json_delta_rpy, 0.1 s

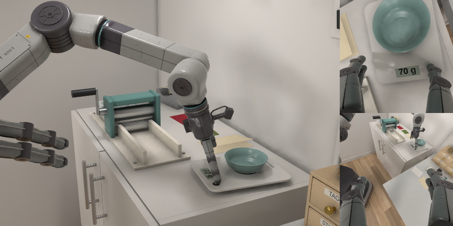R 566 -6 284, -6 78 -62, 96 21 17, 126, tips 0 -75 146, 12 74 147, -12 74 147. L 691 557 46, 22 26 -94, 39 -91 -16, 126, tips 0 76 145, 12 -74 147, -12 -74 147. Camera 920 -354 496, -34 88 -33, 94 35 -1

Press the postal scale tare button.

{"left": {"position": {"x": 0.0, "y": 0.1, "z": 8.9}, "thumb": {"thumb_x": 0.0, "thumb_y": -1.0, "thumb_z": 0.1}}}
